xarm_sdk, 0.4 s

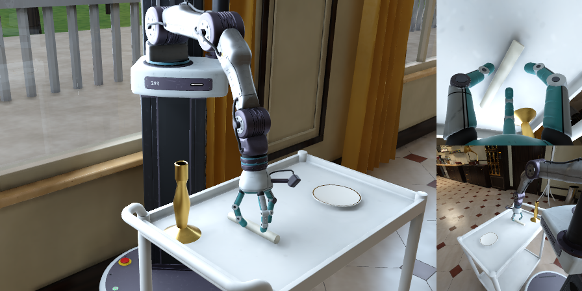R 477 255 746, 18 11 -98, 70 -71 5, 52, tips 0 -32 123, 29 16 123, -29 16 123. Camera 1453 179 1302, -93 -2 -36, -3 100 2
arm.set_servo_cartesian([476.9, 254.9, 745.8, 177.0, -11.6, 45.5])
arm.set_gripper_position(371)
arm.move_thumb(0.0, -32.4, 123.3)
arm.move_index(28.5, 16.5, 122.9)
arm.move_middle(-28.5, 16.5, 122.9)

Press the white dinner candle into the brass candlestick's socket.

arm.set_servo_cartesian([477.3, 255.9, 735.5, 177.1, -11.7, 45.5])
arm.set_gripper_position(265)
arm.move_thumb(0.0, -27.3, 122.7)
arm.move_index(23.2, 13.7, 122.3)
arm.move_middle(-23.2, 13.7, 122.3)
